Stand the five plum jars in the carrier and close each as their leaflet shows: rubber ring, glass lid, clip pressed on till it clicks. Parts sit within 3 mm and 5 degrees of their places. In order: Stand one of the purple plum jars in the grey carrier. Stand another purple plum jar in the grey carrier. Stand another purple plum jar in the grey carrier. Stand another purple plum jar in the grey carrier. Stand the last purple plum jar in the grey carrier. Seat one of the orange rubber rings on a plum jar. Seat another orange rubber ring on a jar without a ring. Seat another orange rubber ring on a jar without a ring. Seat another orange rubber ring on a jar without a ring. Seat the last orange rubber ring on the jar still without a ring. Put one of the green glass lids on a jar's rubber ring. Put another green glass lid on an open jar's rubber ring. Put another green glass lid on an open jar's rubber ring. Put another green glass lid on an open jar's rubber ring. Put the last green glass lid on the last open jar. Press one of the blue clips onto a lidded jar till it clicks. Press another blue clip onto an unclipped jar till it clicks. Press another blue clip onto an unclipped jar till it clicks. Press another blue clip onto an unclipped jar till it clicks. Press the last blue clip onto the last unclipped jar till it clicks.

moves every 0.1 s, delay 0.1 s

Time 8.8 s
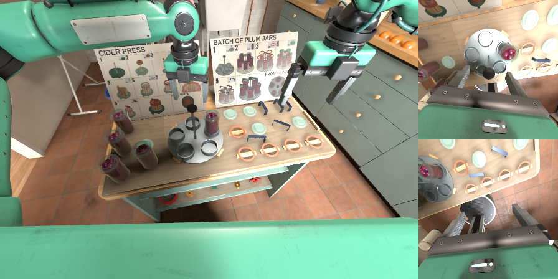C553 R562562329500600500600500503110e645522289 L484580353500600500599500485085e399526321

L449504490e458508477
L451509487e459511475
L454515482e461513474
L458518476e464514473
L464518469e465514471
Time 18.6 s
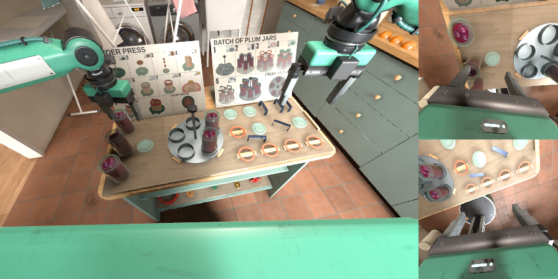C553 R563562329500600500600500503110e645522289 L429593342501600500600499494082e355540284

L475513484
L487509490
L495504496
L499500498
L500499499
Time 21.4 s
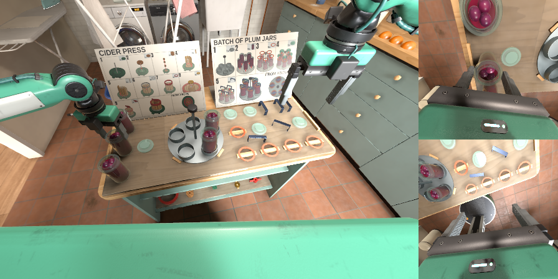C553 R563562330500600500600500503110e645522289 L418608334500600500600500494065e348548273

L501485502500500500500
L503470505
L508458513e508483514
L513451521e514477523
L517452528
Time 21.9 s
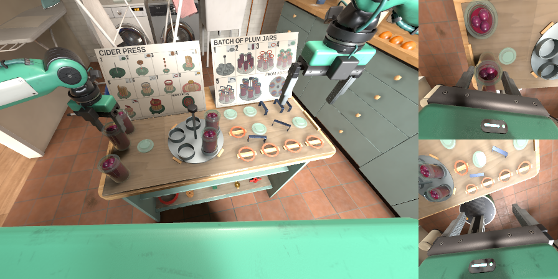C553 R563562329501600500600499503110e645522289 L420598337500600500600500494065e350544276

L522460533
L529478537
L536493539
L541505536
L545510531e538497540
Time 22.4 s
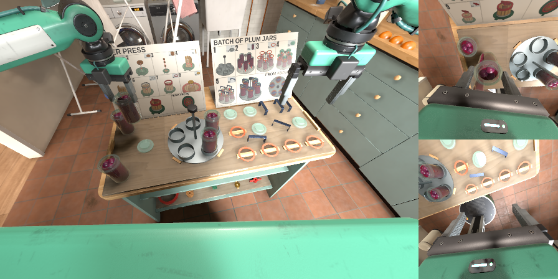C553 R563562329501600500600499503110e645522289 L433582356500600499600500494065e363536294

L548511525e539499537
L551511519e540500534
L554512512e540503531
L555512506e542503529
L555512500e540504525
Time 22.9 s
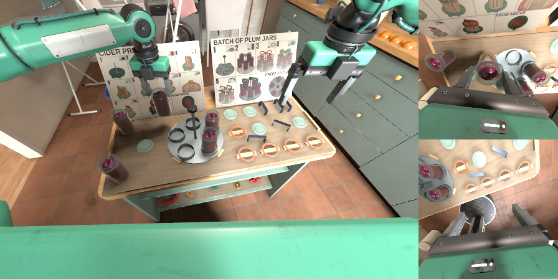C553 R563562329501600500600499503110e645522289 L459588369500600500600500494065e383535314

L552513496e539505522
L541510495e531504516
L526508495e520505510
L511507497e510504505
L502506498
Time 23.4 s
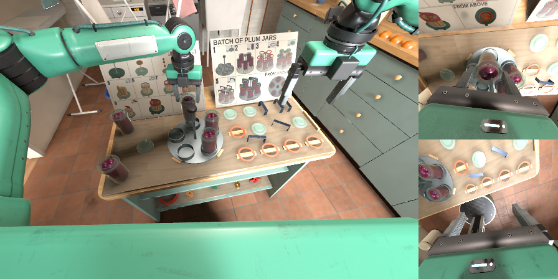C553 R562562329500600500600500503110e645522289 L482595368499600500600501494065e400537324

L499503499
hold
hold
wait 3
L498498498
hold
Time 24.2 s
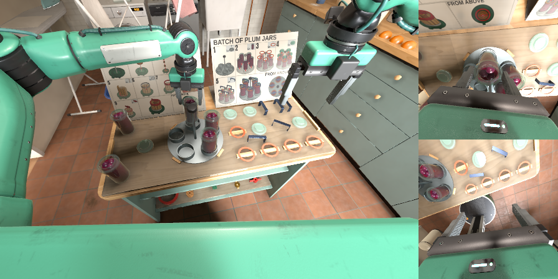C553 R563562329500600500600500503110e645522289 L483597368500600500600500494065e401538324

hold
hold
L500503498
L501509498
L500514498
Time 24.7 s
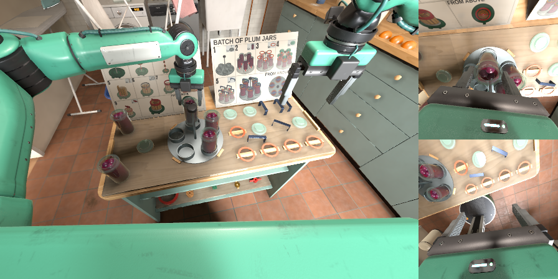C553 R563562329500600500600500503110e645522289 L483599368500600500600500494065e401538324

L499514499
L499511499
L499508498
L499504498
L499503499500500500517
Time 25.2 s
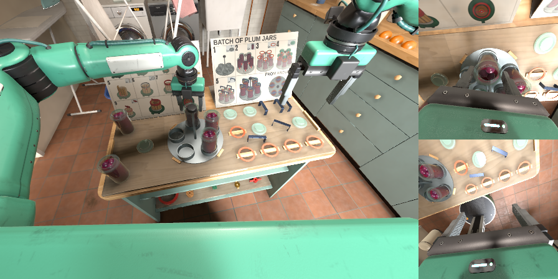C553 R563562329500600500600500503110e645522289 L483606368500600500600500494065e401542325

L499501499
hold
hold
L499497499
L497485497
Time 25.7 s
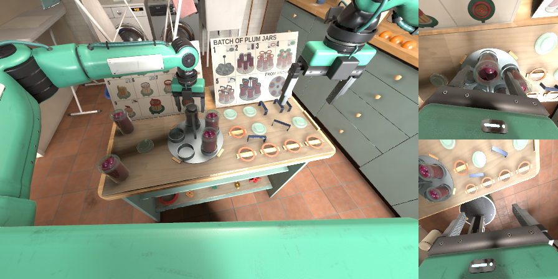C553 R563562329500600500600500503110e645522289 L483606368500600500600500494082e401543325

L495472494e496484496
L488461488
L480456483
L472459478
L466467475500500500503
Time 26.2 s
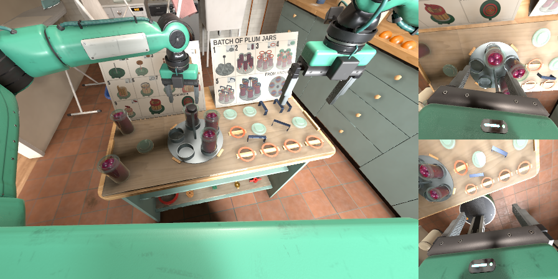C553 R562562329500600500600500503110e645522289 L478591364500600500600500494082e395535321

L458484474e461494474
L452499476e458502471
L448509480e459510470
L447513486e461513469
L447514494e465513469
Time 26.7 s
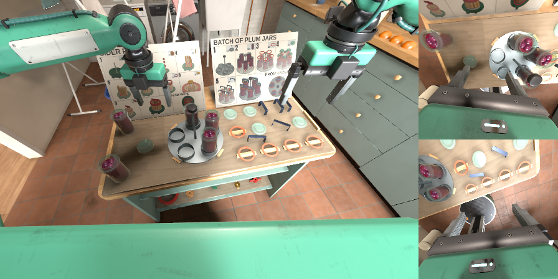C553 R563562329500600500600500503110e645522289 L454585351500600501600500494085e374533306

L447514500
L447514506
L448514513
L451515518
L455515520e492508490
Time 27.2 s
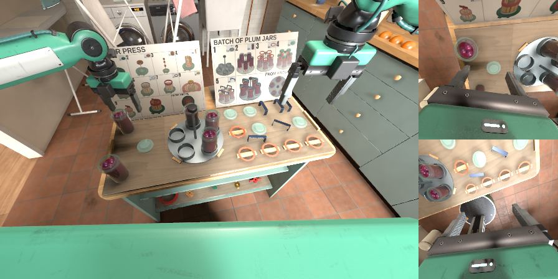C553 R563562329500600500600500503110e645522289 L426593354500600500600500494085e359540290

L466514517e496504495
L478511512
L490506506
hold
L500499499
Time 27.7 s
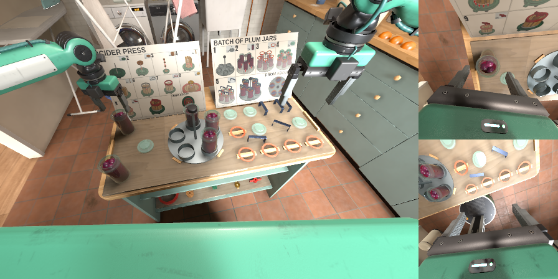C553 R563562329500600500600500503110e645522289 L412600361500600500600500494085e356544286

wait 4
L501499499
L502499499
hold
hold
hold
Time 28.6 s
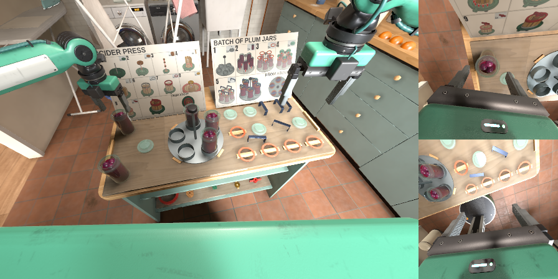C553 R563562329500600500600500503110e645522289 L413600361500600500600500494085e356544286

L500505500
L499511500
L499516500
L500516499500501500500
L500512499
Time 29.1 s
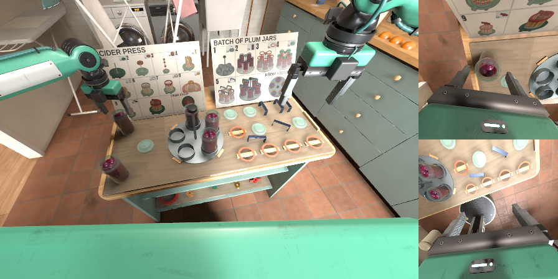C553 R563562329500600500600500503110e645522289 L412605361500600500600500494085e356546287

L501506499500500500500
L501502499
hold
L500500499500500500460
L500500499500500500460
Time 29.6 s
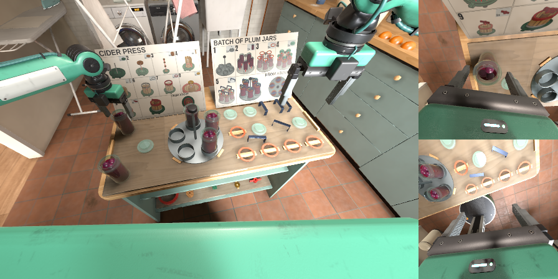C553 R563562329500600500600500503110e645522289 L413608361500600500600500494081e356547287

L500499499500500500470
hold
L501497499
L505488497
L513478493
L527477487
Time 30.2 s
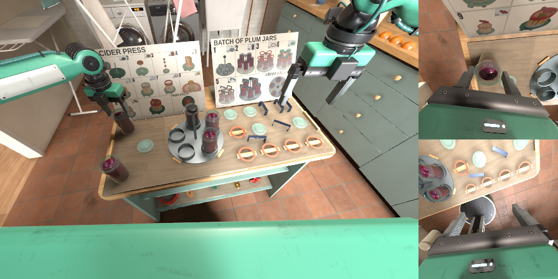C553 R563562329501600500600499503110e645522289 L414605360500600500600500494065e356547287

L539481481e510488512
L546487478
L547491478
L547494478
L546494477
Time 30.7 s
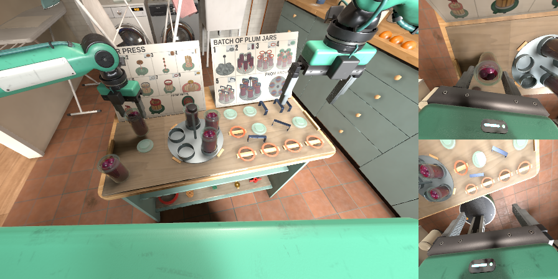C553 R563562329500600500600500503110e645522289 L435598351500600500600500494065e361542293

L546494477e521491522
L547494477
L547493477
L547494477
L546494478
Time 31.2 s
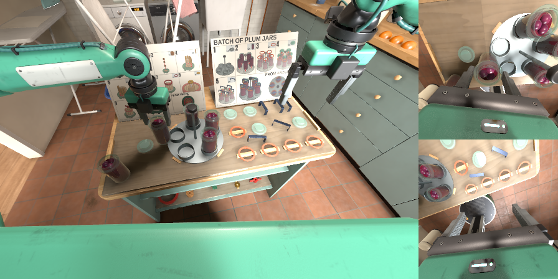C553 R563562329500600500600500503110e645522289 L460596339500600500600500494065e372538305

L544495478e534492524
L534497482e527493518
L522499488e519498512
L510503494e509502506
L503505498e504503503
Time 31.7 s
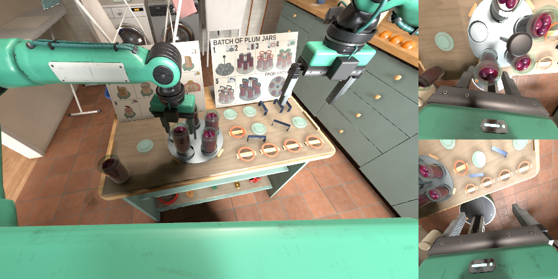C553 R563562329500600500600500503110e645522289 L478596331500600500600500494065e386535316

L499503499e501503501
L499500499e499501500
L499499499
hold
hold
hold
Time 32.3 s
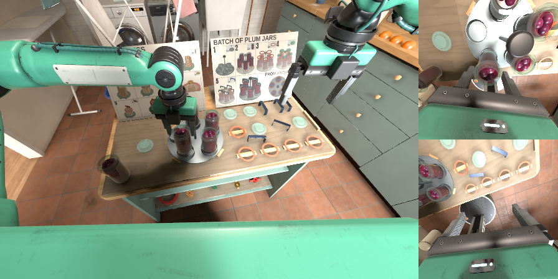C553 R563562329500600500600500503110e645522289 L479597331500600500600500494065e387536316

hold
L498498499
hold
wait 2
L501504498
L502510498
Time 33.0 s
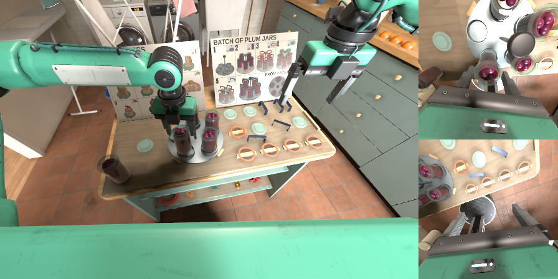C553 R563562329500600500600500503110e645522289 L478597331500600500600500494065e387536316

L501513499
L500513499
L500511499
L500508499
L500504498
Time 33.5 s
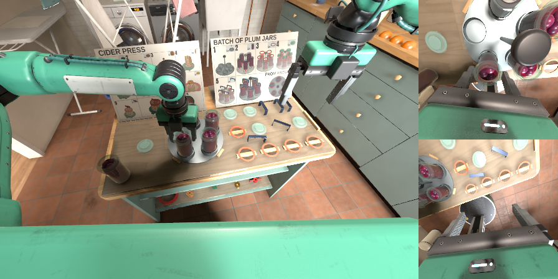C553 R563562329500600500600500503110e645522289 L479605331500600500600500494065e388539317

L499503498500500500517
hold
hold
hold
L500498498
L498488492
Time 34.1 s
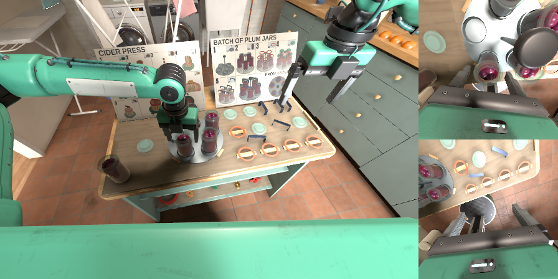C553 R563562329500600500600500503110e645522289 L479606331500600500600500494082e387541318

L496479484
L491481468e489487491
L486488455e484490488
L480494449e480495485
L475497451e475499482
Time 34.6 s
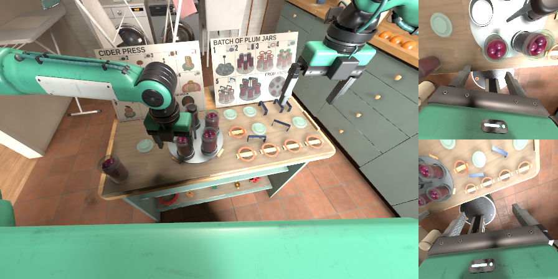C553 R563562329500600500600500503110e645522289 L475599316500600500600500494082e383536314

L467498456e467500474
L466498466
L479499481
L493500494
hold
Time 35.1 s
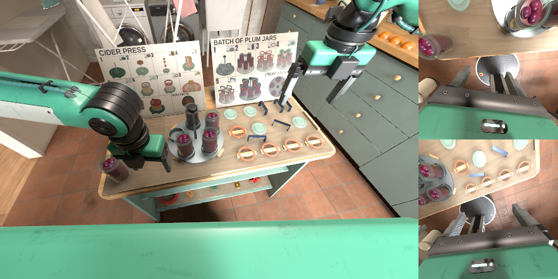C553 R563562330500600500600500503110e645522290 L462598299500600500600500494082e370535303

hold
hold
hold
L488499502
L476498505
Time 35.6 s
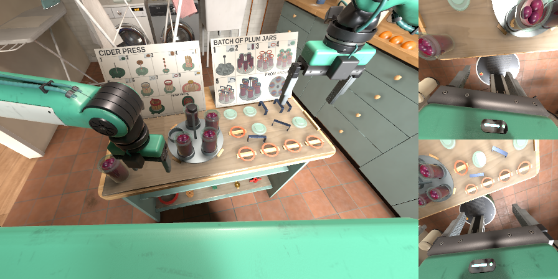C553 R563562329500600500600500503110e645522289 L462598299500600500600500494082e370536302

L465498507
L458499507
L455499507500499500500
L455498508
L455499509
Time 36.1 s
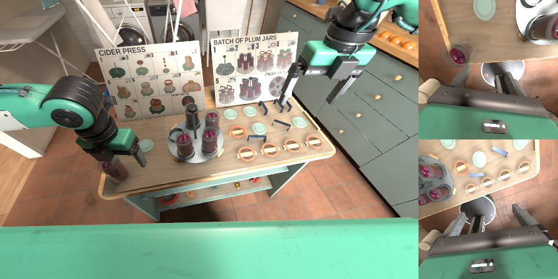C553 R563562329500600500600500503110e645522289 L441598303501600499600499494082e353541282

L457501509e480508454
L468502506e487506467
L480502503
L490502502
L496501501
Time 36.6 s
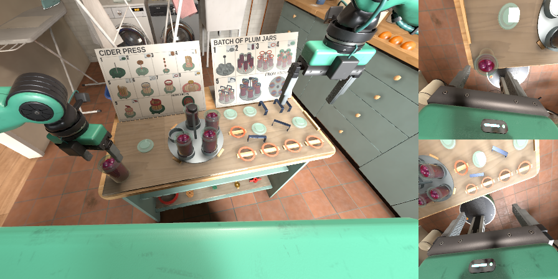C553 R563562330500600500600500503110e645522290 L424599307501600499600499494082e344546261

L499500500
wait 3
L500499499
hold
L501499499
hold
hold
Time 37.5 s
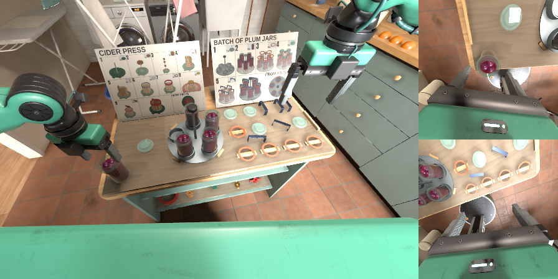C553 R563562330500600500600500503110e645522290 L424599307500600499600500495082e344547260

hold
L500505499
L500512500
L500517500501500500500
L501517500
L501513499
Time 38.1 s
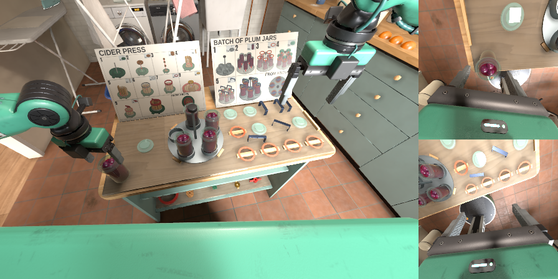C553 R563562330500600500600500503110e645522290 L424604307500600500600500495082e344548260

L500507499
L500502499
L500500499
L500499499500500500460
L500499499500500500460
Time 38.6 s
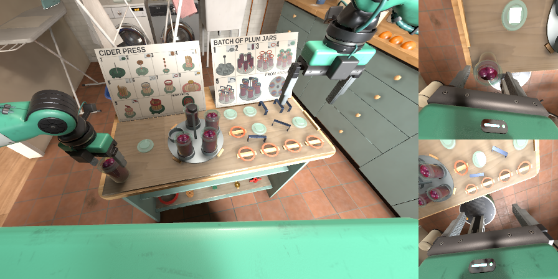C553 R563562330500600500600500503110e645522290 L424608307500600500600500495082e344549260

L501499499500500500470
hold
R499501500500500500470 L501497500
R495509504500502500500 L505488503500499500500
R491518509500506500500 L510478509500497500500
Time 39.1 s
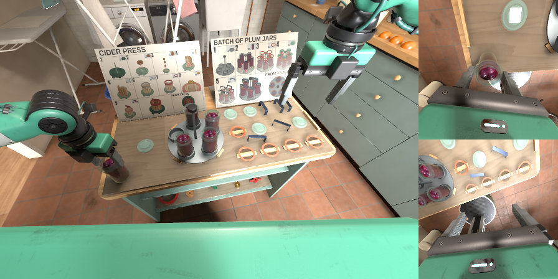C553 R562562330501600500600499503099e645522290 L424608307500600500600500495065e344549260

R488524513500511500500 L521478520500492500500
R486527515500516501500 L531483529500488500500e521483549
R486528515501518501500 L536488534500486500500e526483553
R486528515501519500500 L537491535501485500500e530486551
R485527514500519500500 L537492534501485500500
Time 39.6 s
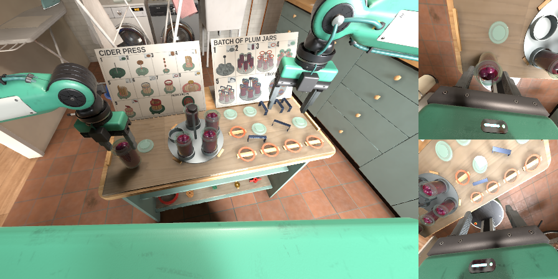C553 R556575337500600500598500481080e640524297 L436599319500600499599500511065e352543279

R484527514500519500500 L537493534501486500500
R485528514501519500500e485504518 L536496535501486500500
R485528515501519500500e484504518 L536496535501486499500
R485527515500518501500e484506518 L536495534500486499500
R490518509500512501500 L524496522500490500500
